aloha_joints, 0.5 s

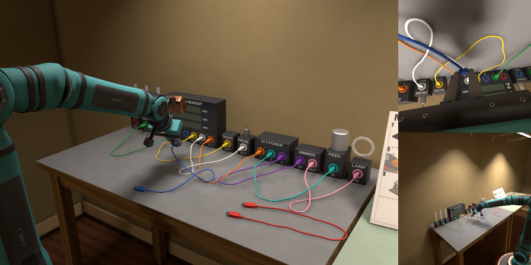R joints -28 -9 120 6 29 -9, 611 302 86, 54 34 -77, -54 84 -1, 16. Camera 23 -783 561, 50 80 -34, 84 -54 -3
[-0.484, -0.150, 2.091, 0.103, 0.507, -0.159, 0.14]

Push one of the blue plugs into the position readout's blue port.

[-0.678, 0.031, 1.980, -0.756, 0.365, 0.932, 0.00]
